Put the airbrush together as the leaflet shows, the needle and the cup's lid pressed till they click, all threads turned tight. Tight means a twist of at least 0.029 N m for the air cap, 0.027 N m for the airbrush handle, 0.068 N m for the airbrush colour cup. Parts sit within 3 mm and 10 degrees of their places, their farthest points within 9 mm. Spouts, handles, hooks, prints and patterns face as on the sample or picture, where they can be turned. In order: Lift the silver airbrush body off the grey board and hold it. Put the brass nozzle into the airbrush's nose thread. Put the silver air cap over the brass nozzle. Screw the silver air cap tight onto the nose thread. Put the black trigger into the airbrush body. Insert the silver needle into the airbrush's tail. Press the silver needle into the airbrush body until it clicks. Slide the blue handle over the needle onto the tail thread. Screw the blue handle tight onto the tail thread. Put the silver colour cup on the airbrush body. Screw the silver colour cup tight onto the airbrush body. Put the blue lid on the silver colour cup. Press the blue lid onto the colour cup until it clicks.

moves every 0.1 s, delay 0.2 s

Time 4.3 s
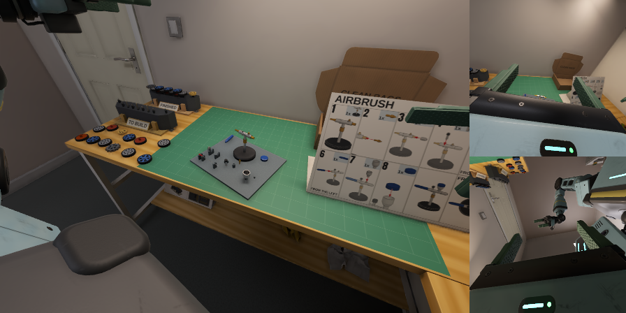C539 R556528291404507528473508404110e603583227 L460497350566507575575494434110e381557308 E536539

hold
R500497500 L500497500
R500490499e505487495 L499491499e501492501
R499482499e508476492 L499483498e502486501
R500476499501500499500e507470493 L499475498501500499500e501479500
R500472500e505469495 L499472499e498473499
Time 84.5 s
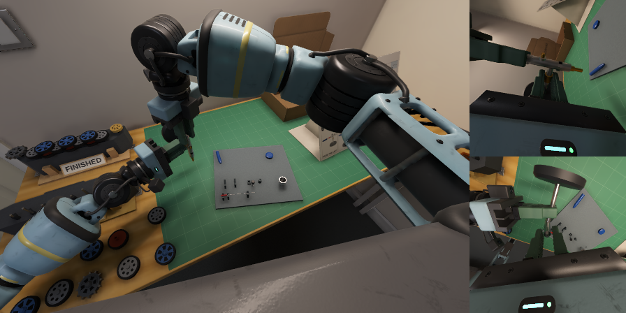C550 R472583332499600499549501587019e547538314 L471591341570499571500600500014e387597239 E489550

hold
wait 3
R501500500500502500500
R501500500500513500500
R500500500500526500500
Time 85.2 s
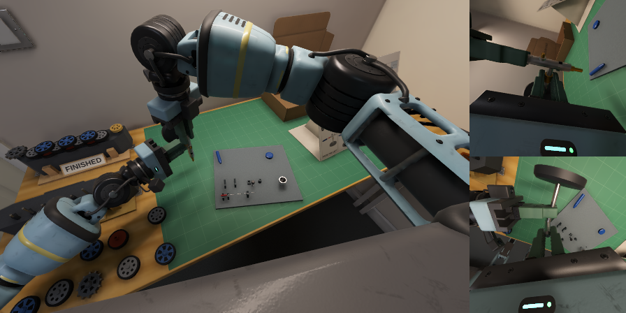C550 R471583332499600499549501587012e547538314 L471592341570499571500600500014e387597239 E489550

R500500500500538500500
R500500500500546500500
R500500500500550500500
R500500500500550500500
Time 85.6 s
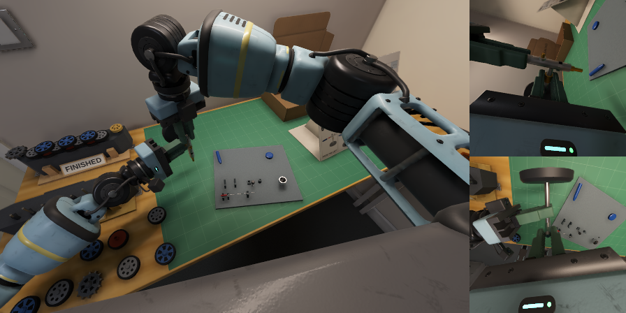C550 R472583332499600500581501558013e547538315 L472592341571500571500600500014e387596239 E489550

R500500499499543500500
R500500499499533500507
R500500499500518500500
R500500499500507500500
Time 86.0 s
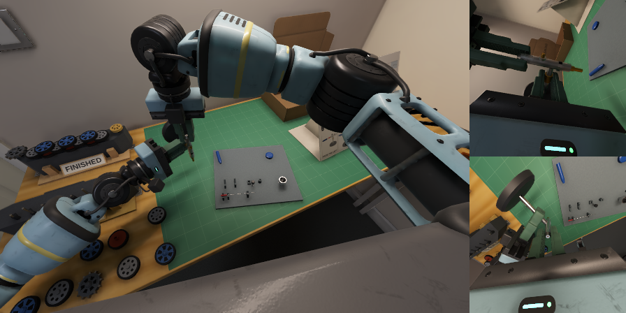C550 R472583332499600500600501500013e547538315 L472591341571500571500600500014e387596239 E489550

hold
hold
hold
hold
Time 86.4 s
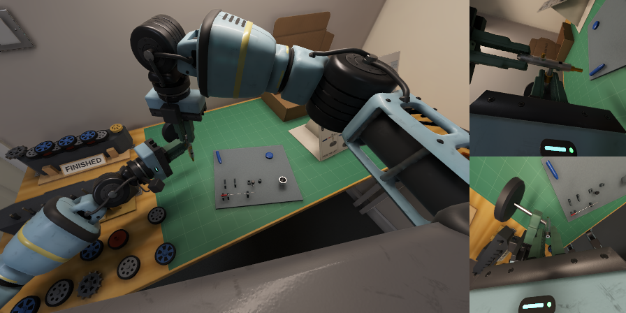C550 R472583332500600500599500484012e547538314 L472591341571499571500600501014e387597239 E489550

R500500499500500500515
hold
R500500500
hold
R500497500
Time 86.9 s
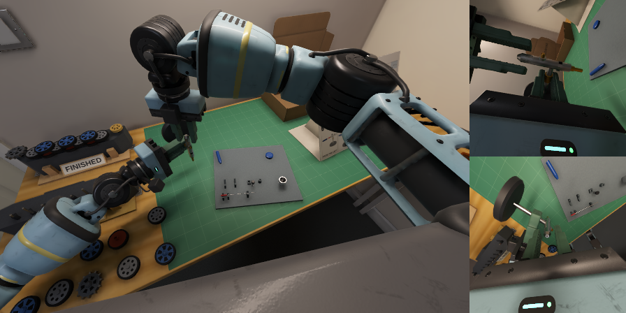C550 R472583332500600500599500484027e547538314 L471591341570499571500600501014e387597239 E489550

R500493499
R503489499500499500500
R509487499501496501500
R519492498502491502492 L501498499500500499500
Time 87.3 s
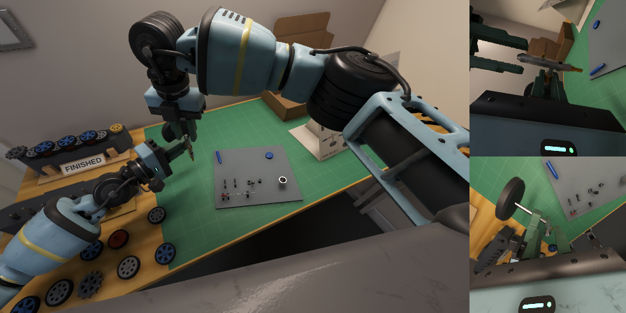C550 R472581332500600500599500484027e547538314 L471591341570499571500600501014e387597239 E489550

R530502496503486503500 L501498499496500497500
R538514495504482503500 L502499500491500494500
R541523494505479503500 L503499501486500490500
R541530494505478503500 L503500500482500487500
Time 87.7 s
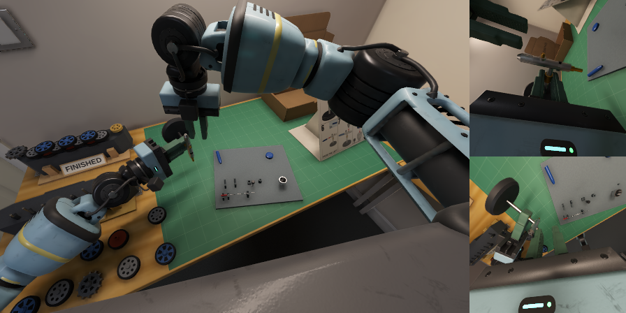C550 R482580331496600504600504501019e557537316 L471592341570501571504600494014e388597238 E489550

R540533495505478503500 L502500500480500486500
R538535495506478503500 L502500500480499485500
R536535495507478502500 L503499500480499485500
R535537495507478502500e545515485 L503500500479500485500
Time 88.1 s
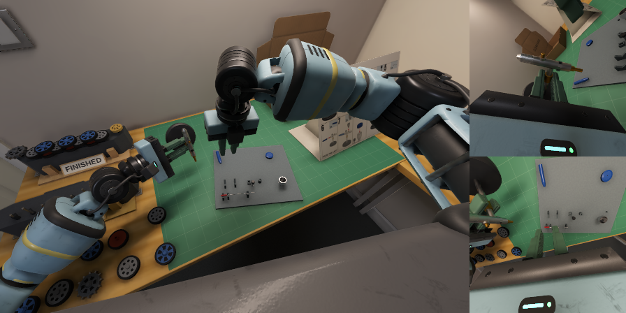C550 R501595329487599510592508538019e585548315 L472592341571509570526589462014e393603238 E489550

R532539496507478502500 L502499501480500485500
R527540497507479501500 L502500500480500485500
R521539498507482501500 L502499500479500485500
R513532499506486501500 L502499500479500486500
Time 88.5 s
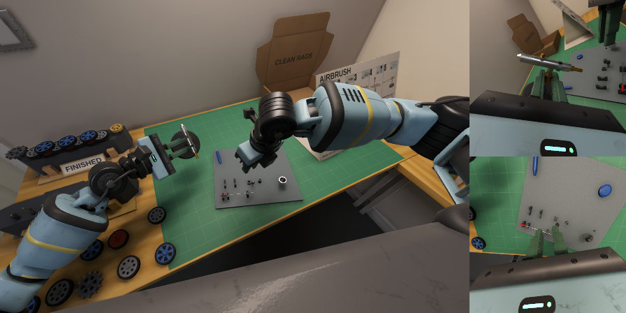C550 R514610327481597515577505564019e600553310 L473593342574515566542566438014e395604239 E489550

R506523501504491500500 L502499500479500485500
R501513501 L502499500479499485500
R500506501500499500500 L502499500480499486500
R500503500 L502499499484500489500
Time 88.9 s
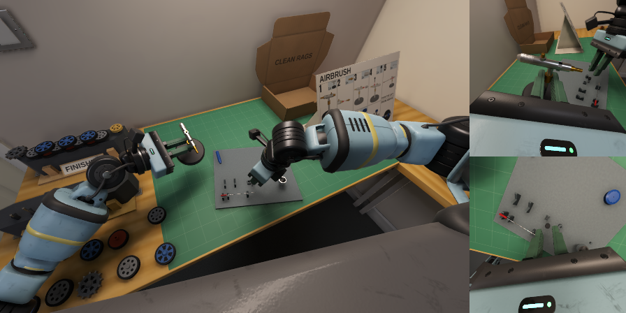C550 R519623327477596519563500577019e608560305 L474594342578520559554526420014e398604242 E489550

L502499499489500492500
L501498500493500495500
hold
L500498500500500499500
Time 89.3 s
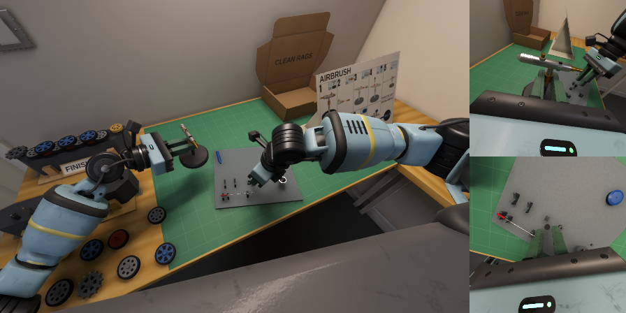C550 R519624327477596518563501578019e608560304 L475594342581521555556502417014e399604244 E489550

hold
hold
hold
R500502500 L500498499500500499500
R499504500
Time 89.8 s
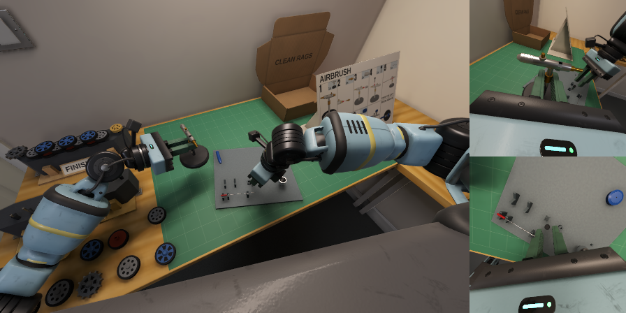C550 R519624327477596518563501577019e608560304 L475594342581521555556502417014e399604244 E489550

R498507501
R498509501
R498509501
R498508501501500500500
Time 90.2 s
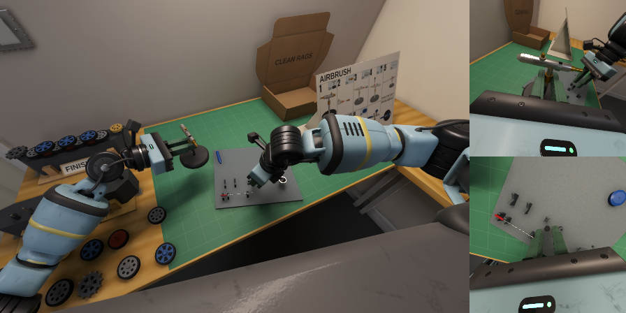C550 R518627328477596518563501577019e607562305 L475594342581521555556501417014e399604244 E489550

R499506501
R499503501
R499501500
hold
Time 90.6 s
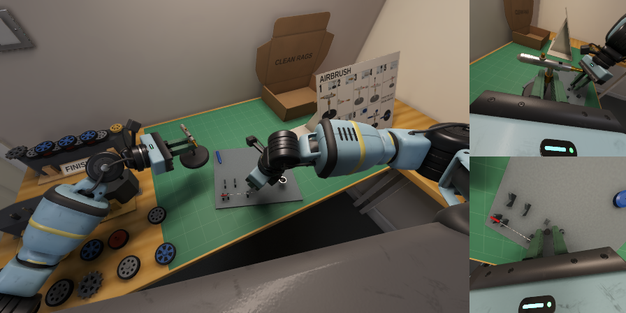C550 R517629329477595519563500577019e606563305 L475594342581521555556501417014e399604244 E489550

hold
R500500500500500500489
hold
hold
hold
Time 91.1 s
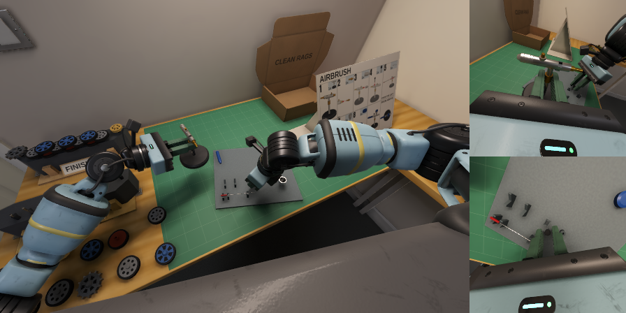C550 R517629328477595519563500577012e605564305 L475594342581521555556501417014e399604244 E489550

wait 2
R500496499
R500490499
R500481500500501500500
R498473501500503500500
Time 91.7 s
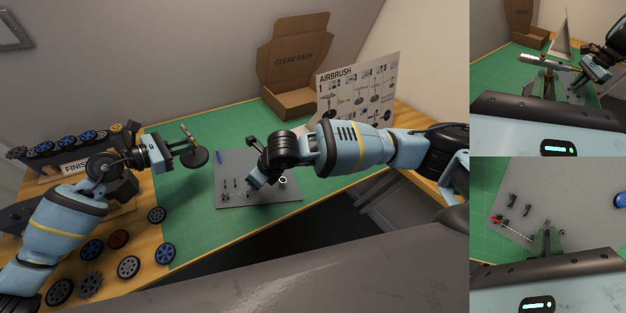C550 R517627328477595519563500577010e606563305 L475594342581521555556501417014e399604244 E489550

R492464502499507500500
R485459502499510500500
R478457504499513499500e474479516
R474457506499515499500e468477517
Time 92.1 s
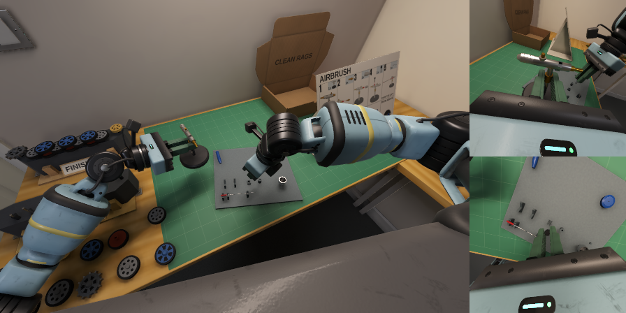C550 R515615329478596520569501572010e604559307 L475594342581521555556501417014e399604244 E489550

R470457506500515500500
R468459506500515500500
R466461507500515500500 L500499500500500500500
R463462508501516500500
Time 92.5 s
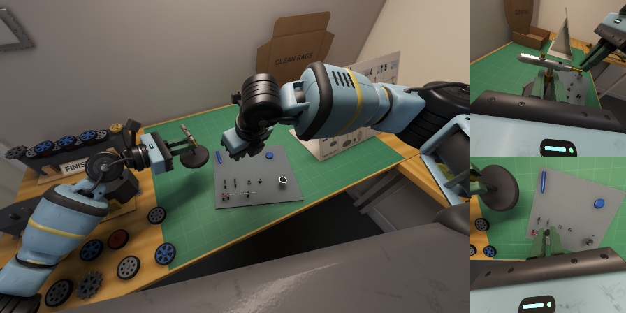C550 R503596331484596523583501555010e592549313 L475593341581521555556501417014e399604244 E489550

R461464508501516500500
R461468507501515500500
R461475507501514501500
R465485507501512501500
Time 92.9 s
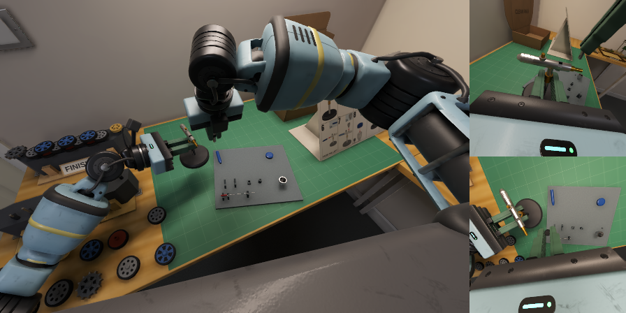C550 R484578335491596527595500531010e566537317 L475594342581521555556501417014e399604244 E489550

R475494505501509500500 L500498499
R485501503501505500500
R494503502
R499503500
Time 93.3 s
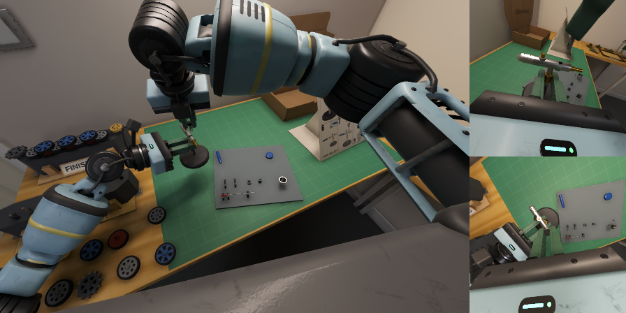C550 R473575337495596529598500517010e552534315 L475594341581521554556501417014e399604244 E489550

R500502500
hold
hold
hold
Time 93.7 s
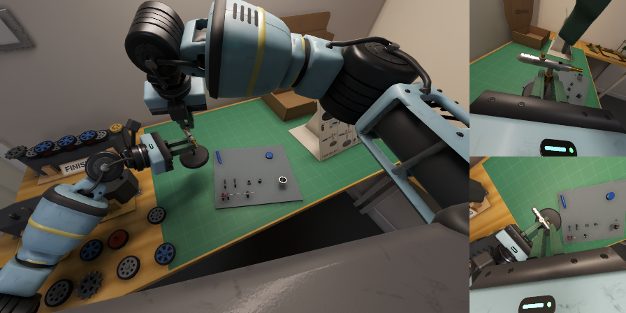C550 R472576338495595529598500517010e552535315 L475594341581521555556501417014e399604244 E489550

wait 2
R500502499500501500500
R500504499
R501505499500501499500
R501506499
R500505499
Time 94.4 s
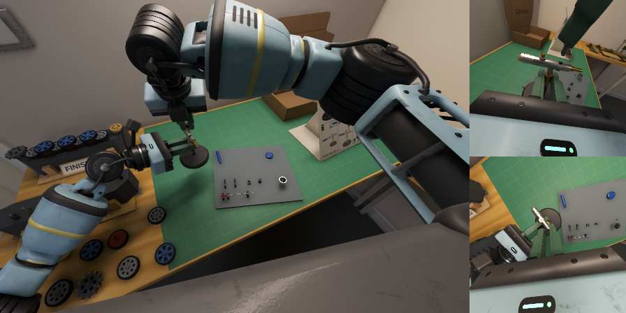C550 R472577337495595529599500517010e552535315 L475594341581521555556501417014e399604244 E489550

hold
hold
hold
hold
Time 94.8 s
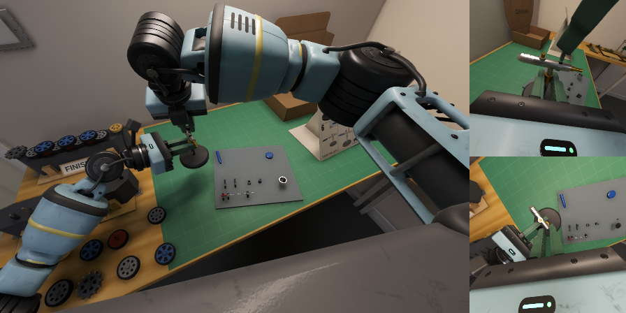C550 R472578337496596529599500516010e552536315 L475594341581521555556501417014e399604244 E489550

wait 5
R500500500500499500500
R500501500
R500502499
R500503499
R500503500
R501504500
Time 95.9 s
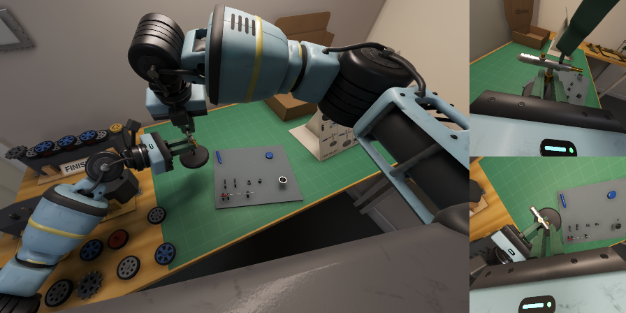C550 R472579337495596529599500517010e552537315 L475594341581521555556501417014e399604244 E489550

R501505500
R500505499
R500504499
hold
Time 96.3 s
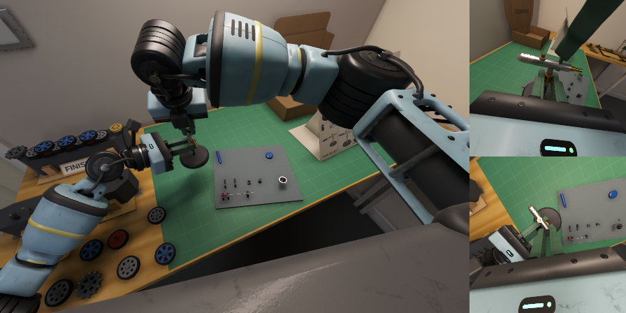C550 R472581337495596529599500517010e552537315 L475594341581521555556501417014e399604244 E489550

R500501500
hold
hold
hold
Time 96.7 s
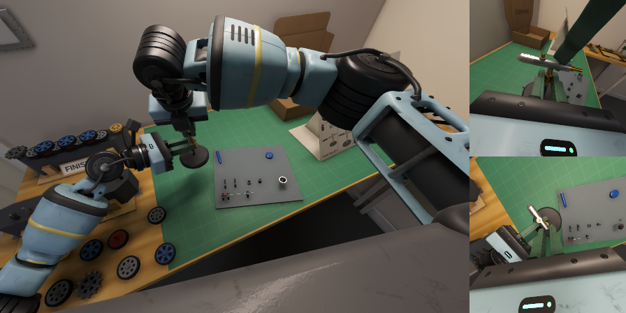C550 R472582337495596529599500517010e552538315 L475594341581521555556501417014e399604244 E489550

R500499500501500500515
hold
hold
R500500499
R500498499
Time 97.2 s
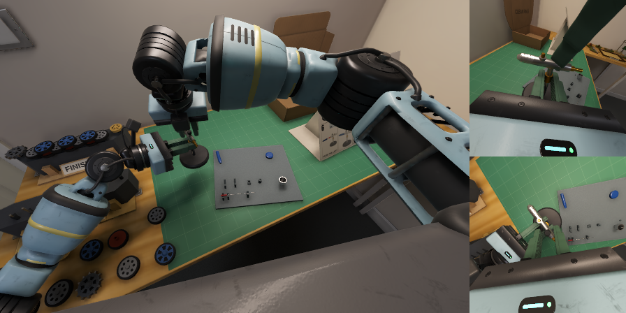C550 R472582337495595530599499517025e552538316 L475594341581521555556501417014e399604244 E489550

R501494498
R503490494500498499500
R507488490500494497500
R514495485500486494493
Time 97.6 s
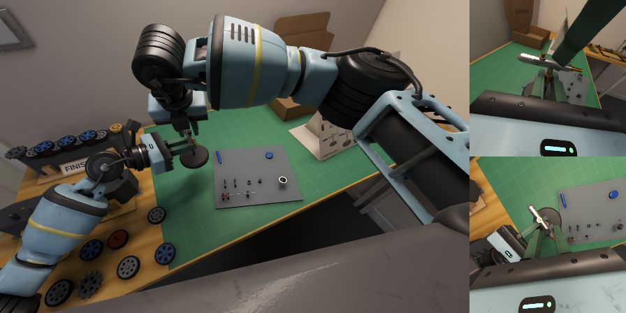C550 R472580337496595530599499517025e552537315 L475594341581521555556501417014e399604244 E489550

R523509480501477491500 L499498501501500500500
R528523477501470488500 L498499502502500501500
R529533477500466486500 L498498503502500501500
R528539478500464485500 L498498503502500501500
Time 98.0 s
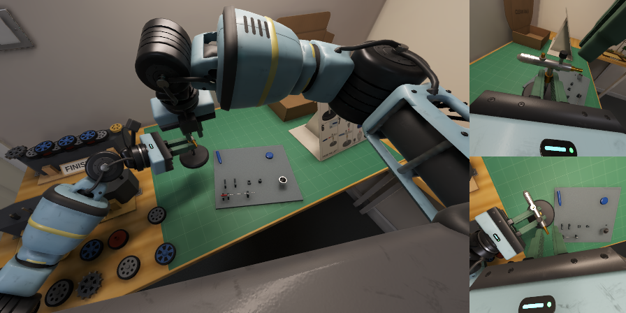C550 R480581329498595530590489542018e560537317 L475594342581521555556502417014e399603244 E489550

R526542480500464484500 L497498504503500501500
R525543482499464484500 L497498505503500501500
R523545484499464485500 L497498505503500502500
R520544487499466486500 L497498504503500502500
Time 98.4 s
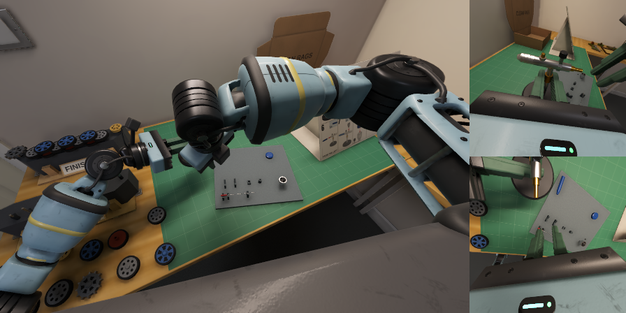C550 R492599320503595531550472582018e567542317 L474594344581521555555506417014e399603245 E489550

R516542490498469487500 L497498504503500502500
R510535495498476489500 L496498504503500501500
R506524498499485493500 L497499504503500501500
R503514500500493497500 L498499503503500501500
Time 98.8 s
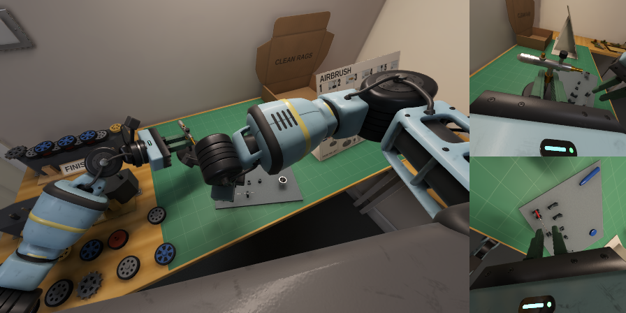C550 R500617315507595532499468595018e569548317 L472593346580521556555511417014e399602246 E489550

R501506501 L499498502
R500502501500500500500
L499498500
hold
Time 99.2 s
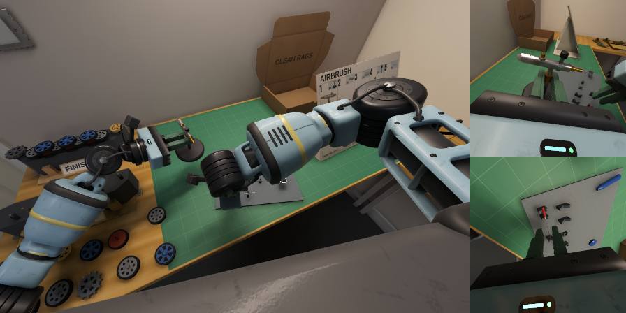C550 R501623316508594532488469594018e569550317 L472594347580521557555514418014e399602247 E489550

R500500499
L500499499501500500500
hold
R500500500
hold
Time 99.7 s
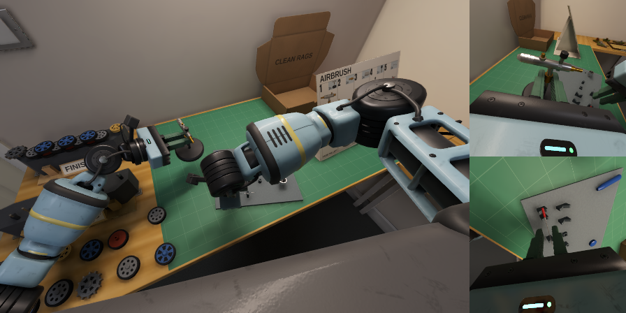C550 R501623316508594532488469594018e569550317 L471594347580521557555514418014e399602247 E489550

hold
R500502500
R501504501
R501508502500501500500
R501511503
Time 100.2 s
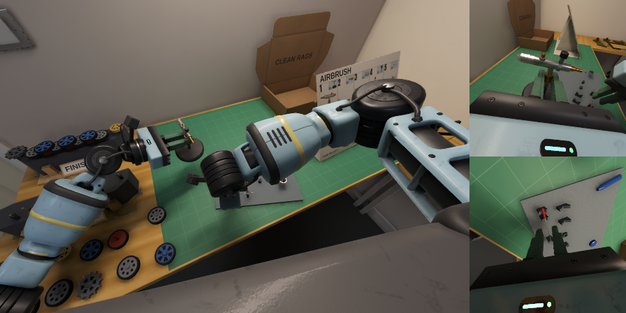C550 R501624316508594532488469594018e569550317 L471594347580521557555515418014e399602246 E489550

R501511503
R501510503
R501508502
R501506501
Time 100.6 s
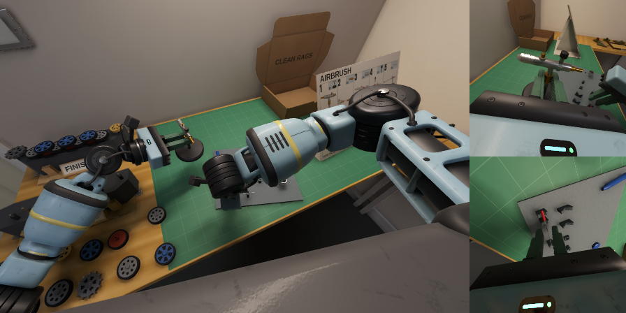C550 R501629317509594532489469594018e569553316 L471594347580521557555515418014e399602246 E489550

hold
hold
R500500500500500500482
hold
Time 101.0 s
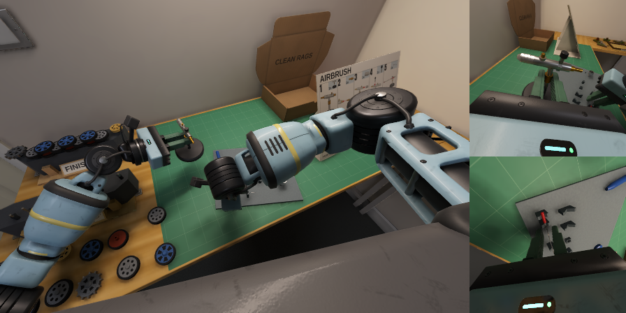C550 R502631318509594532489469594018e569554316 L471594347580521557555515418014e399602246 E489550

R500500500
hold
hold
hold
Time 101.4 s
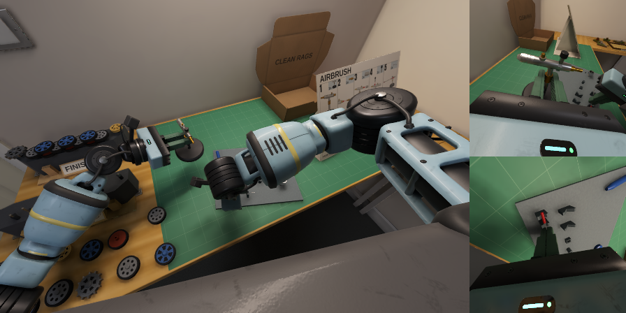C550 R502631318509594532489469594000e569554316 L471594347580521557555515418014e399602246 E489550

R500496500500502501500
R500492500500504502500
R500487499501511504500
R499485499501520508500
R498486498501528512500
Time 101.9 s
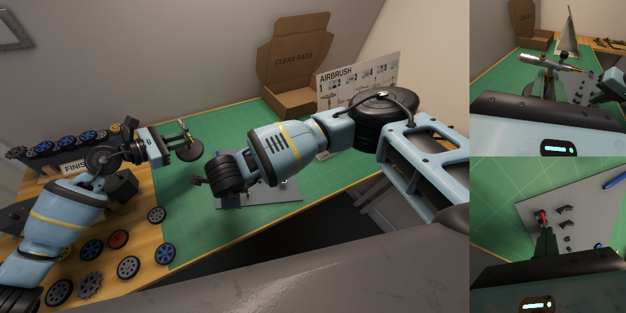C550 R502628318508595532495469595000e570553316 L471594347580521557555515418014e399602246 E489550

R499487498501535514500
R498487498501538515500
R498488498500537515500
R497488498500538514500
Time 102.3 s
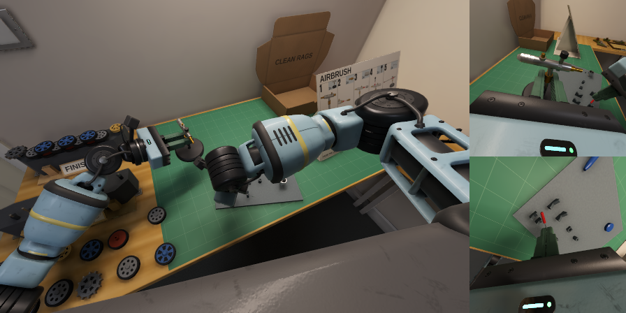C550 R501622317504595530543471586000e574555316 L471594347580521557555515418014e399602246 E489550

R497488497499539514500
R497488497499538514500
R497488497498538514500
R496488497498538514500
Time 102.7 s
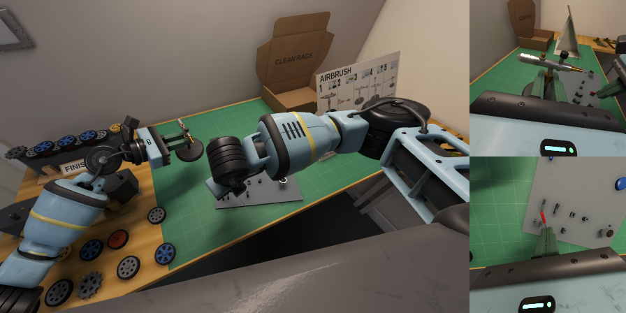C550 R500617316501596528583484553000e576558315 L471594347580521557555515418014e399602246 E489550

R496488498498538514500
R496487498497539513500
R496487497496539513500
R495488497496539513500
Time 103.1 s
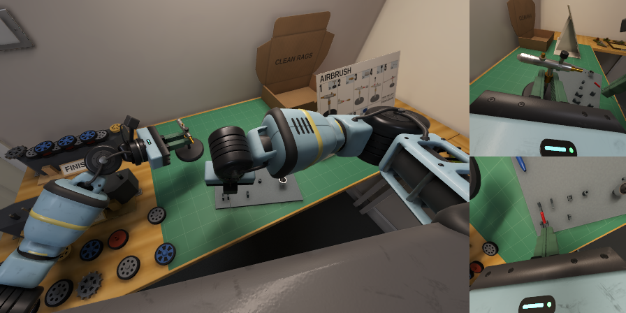C550 R498611316495597525599508491000e578563314 L471594347580521557555515418014e399602246 E489550

R495489497496538512500
R495488497495538512500
R495488498495539512500e499499500
R495488498494539512500e499496501
